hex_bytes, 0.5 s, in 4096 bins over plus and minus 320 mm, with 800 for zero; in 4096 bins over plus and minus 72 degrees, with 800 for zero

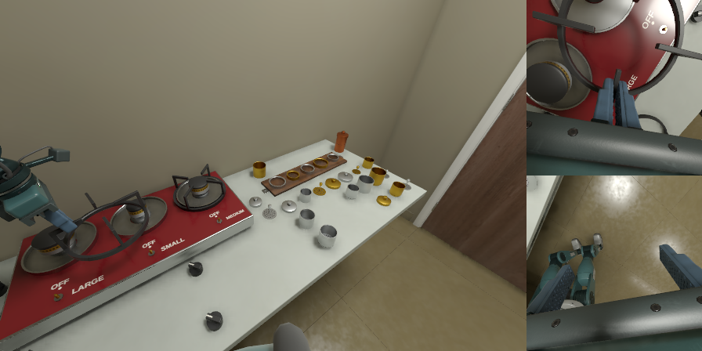R 433 182 197, 0 100 0, 99 0 -11, 110. L -430 363 300, 11 99 12, 76 0 -65, 5. Base. Camera 567, 0 60 80, 100 0 0

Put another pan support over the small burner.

8008008008008008000009C774797787D7FC52CFF1800800800
